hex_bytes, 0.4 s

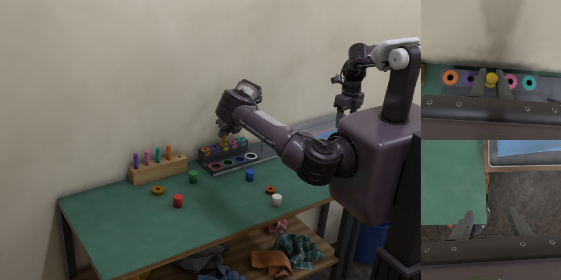R 537 847 1685, 0 100 0, 82 0 58, 60. L 85 930 1726, -29 82 49, 86 0 51, 16. Base. Camera 1038, 2 49 87, 100 -4 0

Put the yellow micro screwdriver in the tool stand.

8008008008008008007567B67FB865800800800FED800800800
